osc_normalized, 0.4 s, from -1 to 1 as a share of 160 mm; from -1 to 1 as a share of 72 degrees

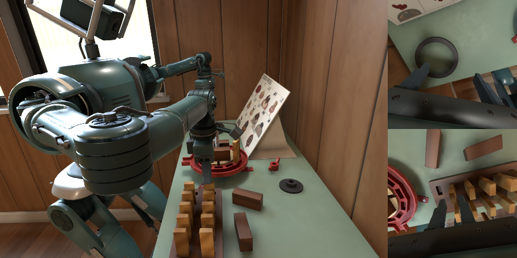R 360 -89 121, 0 0 -100, 15 -99 0, 26. L 258 450 169, 1 -1 -100, -35 -94 0, 91. Base. Camera 487 -607 480, -26 89 -38, 97 24 -10

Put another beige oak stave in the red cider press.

[0.022, -0.009, -0.143, -0.004, -0.003, -0.005, 1.00, 0.000, 0.000, 0.000, 0.000, 0.000, 0.000, -0.66, 0.000, 0.000, 0.000]
